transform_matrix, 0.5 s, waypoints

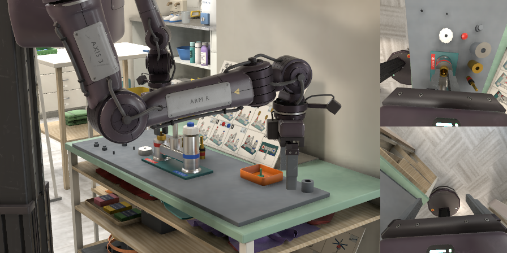R 477 -37 178, 0 0 -100, 0 -100 0, 110. L 160 563 109, 0 0 -100, 77 63 0, 19. Base. Camera 335 -1282 608, -5 97 -25, 100 4 -2
right matrix: 1.000 0.000 -0.002 0.477 0.000 -1.000 -0.002 -0.037 -0.002 0.002 -1.000 0.178; gripper: 0.110
left matrix: -0.633 0.774 0.000 0.160 0.774 0.633 0.004 0.563 0.003 0.002 -1.000 0.109; gripper: 0.019
base: 0.000 0.000 0.000

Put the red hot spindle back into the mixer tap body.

right matrix: 1.000 0.000 -0.001 0.477 0.000 -1.000 -0.002 -0.036 -0.001 0.002 -1.000 0.178
left matrix: -0.633 0.774 -0.001 0.195 0.774 0.633 0.004 0.570 0.003 0.002 -1.000 0.139; gripper: 0.022
